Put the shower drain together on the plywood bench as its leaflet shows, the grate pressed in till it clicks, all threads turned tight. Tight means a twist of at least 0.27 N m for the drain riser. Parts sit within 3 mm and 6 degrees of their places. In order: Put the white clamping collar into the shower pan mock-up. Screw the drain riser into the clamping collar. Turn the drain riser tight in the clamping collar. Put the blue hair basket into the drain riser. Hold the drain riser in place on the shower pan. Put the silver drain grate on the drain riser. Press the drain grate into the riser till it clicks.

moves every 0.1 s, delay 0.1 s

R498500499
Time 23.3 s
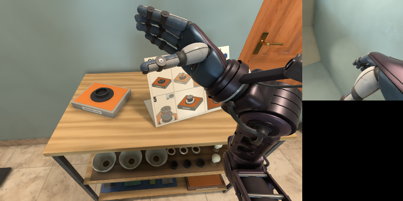C541 R499515300403482484492459591080t513490603i518589604m503590605r489590602l476588586e563597292 E505541

hold
R496499496499497500500
R493497490498492500500e503495503
R489495483496487501500e506490504
R487493477494482501500e508487505
R485492471491477500500e509484507
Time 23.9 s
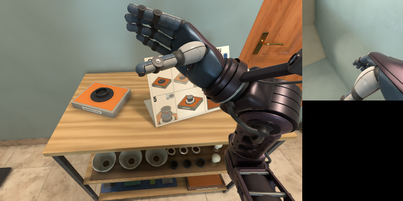C541 R497513295406481473481463591080t513490603i518589604m503590605r489590602l476588586e564595293 E505541

R485492466488473499500e510480508
R486491463483469498500e513476508
R488490462478466497500e514474508
R490489463472464495500e515470507
R492487466466463493500e517467506
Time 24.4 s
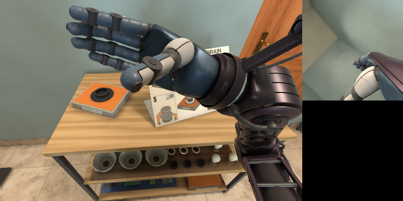C541 R491508277429469437437488577080t513490603i518589604m503590605r489590602l476588586e569585297 E505541

R494484472459464491500e518463504
R495482481453465488500e517462502
R494480492448468486500e519459499
R492478504442472485500e519459497
R490479517437477485500e520457493
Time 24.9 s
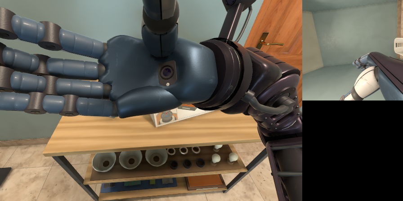C541 R490498268458428445410540516080t513490603i518589604m503590605r489590602l476588586e577567298 E505541

R489481530433481486500
R489486544430488489500
R492493554428493492500
R498501562427499496500
R506509566427504500500
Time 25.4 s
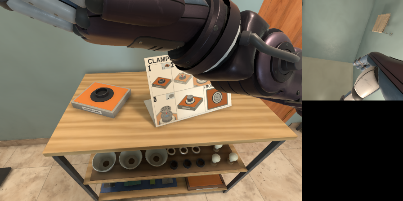C541 R485491290449421534421527444080t513490603i518589604m503590605r489590602l476588586e586546293 E505541

R516517567429509505500
R526524565432514510500e517471474
R536529559435519514500e516472472
R543532549440522518500e515474471
R548534539445525520500e514479472
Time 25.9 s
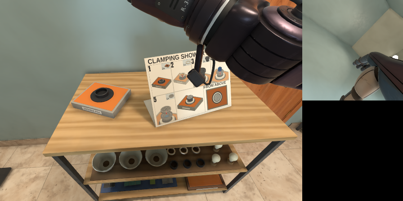C541 R498504324471498596415454473080t513490603i518589604m503590605r489590602l476588586e595531281 E505541

R551534529451526521500e512483473
R551533519457527521500e511486475
R548530509463526521500e510488476
R544528502467525520500e509490478
R538524497472523518500e507493481
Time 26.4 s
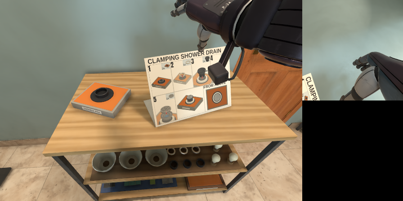C541 R524523335498563577445435552080t513490603i518589604m503590605r489590602l476588586e601523269 E505541

R531521495477520514500e505495485
R524517494482517511500e504496488
R518513494486513509500e503497491
R512508495490510507500e502498493
R506504496494505503500
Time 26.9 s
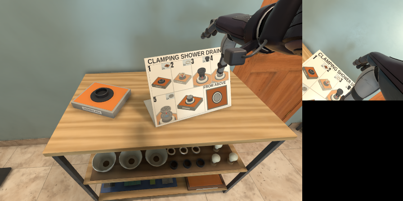C541 R539533332500586552479449584080t513490603i518589604m503590605r489590602l476588586e604521261 E505541

R501501498498502501500
hold
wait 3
R498500500
R497500499
hold
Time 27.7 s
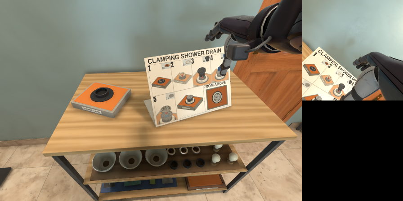C541 R540533331500587549483452586080t513490603i518589604m503590605r489590602l476588586e604520260 E505541

hold
hold
R497500515497502500500
R496500531494504501500
R494500547491506502500
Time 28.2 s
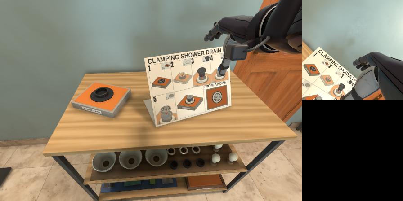C541 R539533333500588548484453587080t513490603i518589604m503590605r489590602l476588586e602520262 E505541

R494500555490507502500e471489533
R494501559489509502500e464489537
R493501560489510502500e458492539
R493503559490512501500e453496539
R493505559492515500500e446499539
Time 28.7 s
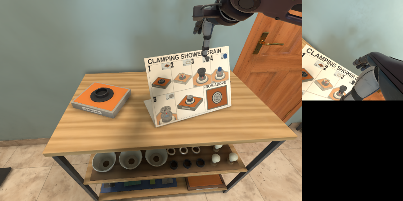C541 R537535358502595531497470595080t513490603i518589604m503590605r489590602l476588586e587515279 E505541

R493507556493518499500e438503538
R493508551494518498500e433509535
R495507541496515498500e437512528
R496505531498512498500
R497503523499509498500
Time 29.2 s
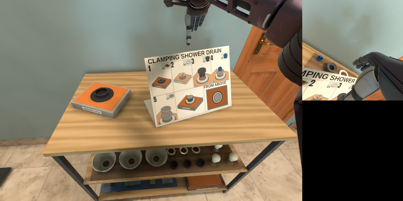C541 R535538384508598515522483596080t513490603i518589604m503590605r489590602l476588586e557517296 E505541

R497501513500506498500
R498500504
hold
hold
hold
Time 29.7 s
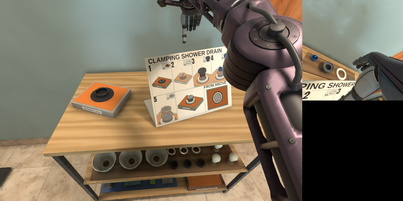C541 R534539390512598513530484594080t513490603i518589604m503590605r489590602l476588586e541522301 E505541

hold
E497499
E478492
E448480
E417468
